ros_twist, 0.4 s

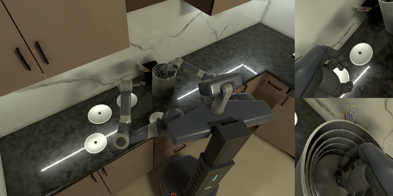R 654 73 177, 0 0 -100, 89 46 0, 16, tips 15 29 125, 24 61 125, 6 61 126, -10 43 56, -22 42 51. L 399 410 337, 0 0 -100, -100 0 0, 33, tips 15 -22 125, 24 -71 125, 6 -71 126, -10 -40 66, -21 -39 59. Base. Camera -465 487 1321, 63 -15 -77, -26 -97 -2

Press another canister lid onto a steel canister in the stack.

right_twist: {linear: {x: -0.001, y: -0.005, z: 0.213}, angular: {x: 0.00, y: 0.00, z: 0.00}}
right_gripper: {position: 0.047}
right_thumb: {thumb_x: 0.000, thumb_y: -0.029, thumb_z: 0.000}
right_index: {index_x: 0.000, index_y: 0.037, index_z: 0.000}
right_middle: {middle_x: 0.000, middle_y: 0.037, middle_z: 0.000}
right_ring: {ring_x: 0.000, ring_y: -0.004, ring_z: 0.018}
right_little: {little_x: 0.001, little_y: -0.004, little_z: 0.014}
left_twist: {linear: {x: 0.000, y: 0.000, z: 0.000}, angular: {x: 0.00, y: 0.00, z: 0.00}}
left_gripper: {position: 0.033}
left_thumb: {thumb_x: 0.000, thumb_y: 0.000, thumb_z: 0.000}
left_index: {index_x: 0.000, index_y: 0.000, index_z: 0.000}
left_middle: {middle_x: 0.000, middle_y: 0.000, middle_z: 0.000}
left_ring: {ring_x: 0.000, ring_y: 0.000, ring_z: 0.000}
left_little: {little_x: 0.000, little_y: 0.000, little_z: 0.000}
cmd_vel: {linear: {x: 0.000, y: 0.000}, angular: {z: 0.000}}
